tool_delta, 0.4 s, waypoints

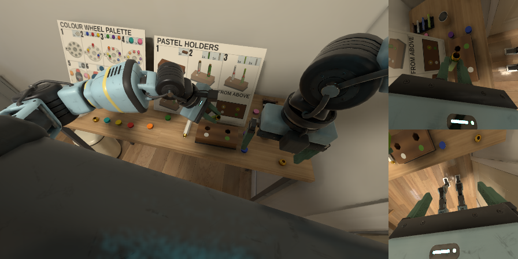R 179 321 164, 0 100 0, 95 0 -30, 110. L 71 405 339, 63 77 9, -49 49 -73, 20. Base. Head 17 55. Camera 537, 0 82 57, 100 0 0

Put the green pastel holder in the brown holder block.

R500500500 L532479528490526451481
